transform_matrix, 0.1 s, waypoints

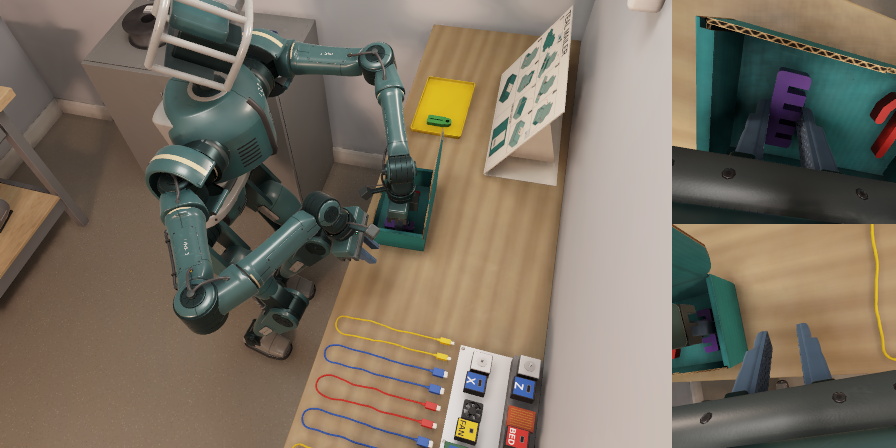R 466 -183 129, 42 18 -89, 10 -98 -16, 26. L 489 -17 29, 0 0 -100, -10 99 0, 27. Base. Camera 702 -816 1198, -26 52 -81, 94 33 -9
right matrix: 0.902 0.096 0.421 0.466 0.019 -0.983 0.183 -0.183 0.431 -0.157 -0.888 0.129; gripper: 0.026
left matrix: -0.995 -0.104 0.001 0.489 -0.104 0.995 0.002 -0.017 -0.001 0.002 -1.000 0.029; gripper: 0.027
base: 0.000 0.000 0.000

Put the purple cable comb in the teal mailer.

right matrix: 0.900 0.095 0.426 0.466 0.019 -0.984 0.179 -0.183 0.436 -0.153 -0.887 0.129
left matrix: -0.995 -0.103 0.003 0.489 -0.103 0.995 0.001 -0.016 -0.003 0.001 -1.000 0.020; gripper: 0.021
